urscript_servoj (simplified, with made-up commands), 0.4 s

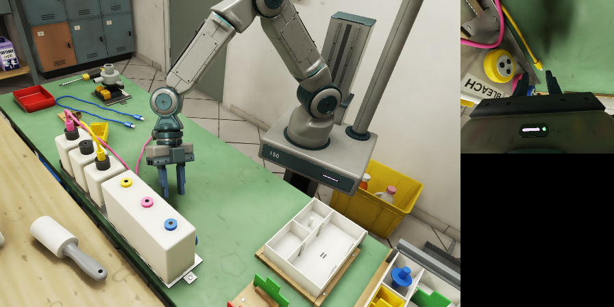R joints 45 34 16 104 38 40 51, 573 -186 920, 39 38 -84, -88 42 -23, 35. Torso joints 494. Camera 1013 182 1502, -70 -35 -62, -51 86 9
servoj([0.7814, 0.6004, 0.2817, 1.8228, 0.6560, 0.6963, 0.8868])
rq_move(174)
set_torso([0.494])

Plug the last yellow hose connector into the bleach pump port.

servoj([0.7646, 0.6284, 0.2984, 1.8439, 0.6712, 0.6475, 0.8616])
rq_move(132)
